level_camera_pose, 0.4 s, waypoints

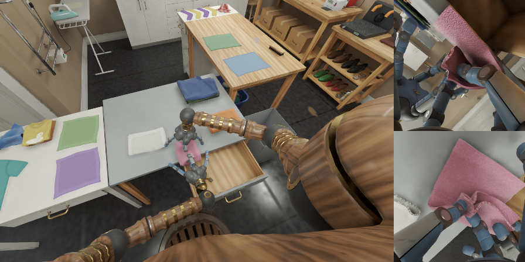R -79 908 508, -12 99 -1, 12 0 -99, 4, tips 0 4 177, 115 0 177, 0 28 177, -116 0 177. L -45 919 414, -33 30 89, 10 95 -29, 2, tips 0 8 179, 116 0 177, -1 -14 181, -122 0 175. Base. Head -20 56. Camera 1765, 0 83 56, 100 0 0
R480727377488599499512500401004t500500500i500500500m500500500r500500500 L489730354467530589510595471002t500500500i500500500m500500500r500500500 B500500500 E500500

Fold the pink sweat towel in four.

R483729378490599499513501401000t500511493i499500500m500482491 L492732355468530590510595471000t500467474m501551457r494500496 E501500
